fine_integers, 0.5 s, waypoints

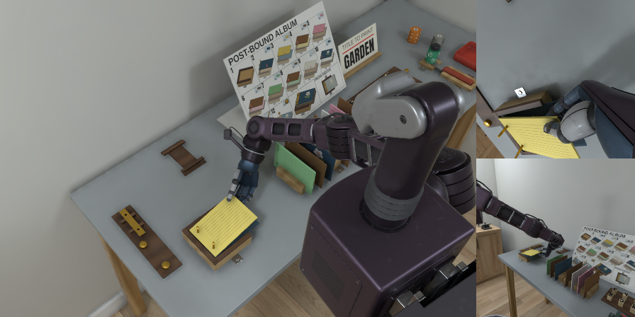R 477 -4 863, -54 82 -18, 15 -12 -98, 0, tips 13 32 104, 18 45 106, 5 44 104, -10 43 102, -24 41 92. Base. Camera -155 359 1895, 55 -34 -77, -53 -85 0
47672,-440,86340,-16840,-5499,3788,0,1322,3195,10426,1826,4454,10573,466,4399,10389,-1026,4269,10238,-2362,4086,9205,0,0,0

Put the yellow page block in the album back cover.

48138,-3480,85739,-16902,-5926,3604,1577,1278,2565,10359,1800,5358,10474,365,5519,10467,-1039,5341,10231,-2350,5455,9197,1,5,-5
